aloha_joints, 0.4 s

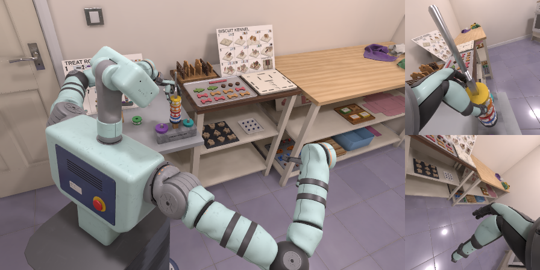R joints -10 83 42 109 110 -90 39, 430 -499 268, 0 0 -100, 100 0 0, 81, tips 13 -10 103, 18 89 104, 3 90 105. L joints 71 66 -48 102 96 -64 66, 588 154 227, -7 -43 -90, -98 19 -2, 32, tips 13 -8 104, 12 -68 105, 5 -38 54. Torso joints 188. Base. Camera -288 -478 942, 67 35 -65, 52 -85 8
[1.244, 1.151, -0.843, 1.773, 1.668, -1.114, 1.147, 0.40, 0.013, -0.008, 0.104, 0.012, -0.068, 0.105, 0.005, -0.038, 0.054, -0.172, 1.456, 0.725, 1.898, 1.920, -1.565, 0.679, 1.00, 0.013, -0.010, 0.103, 0.018, 0.089, 0.104, 0.003, 0.090, 0.105, 0.188, 0.000, 0.000, 0.000]

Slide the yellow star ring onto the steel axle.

[1.245, 1.152, -0.843, 1.772, 1.670, -1.116, 1.147, 0.39, 0.013, -0.007, 0.106, 0.013, -0.074, 0.107, 0.005, -0.037, 0.057, -0.171, 1.456, 0.724, 1.898, 1.920, -1.565, 0.680, 1.00, 0.013, -0.010, 0.103, 0.018, 0.089, 0.104, 0.003, 0.090, 0.105, 0.188, 0.000, 0.000, 0.000]
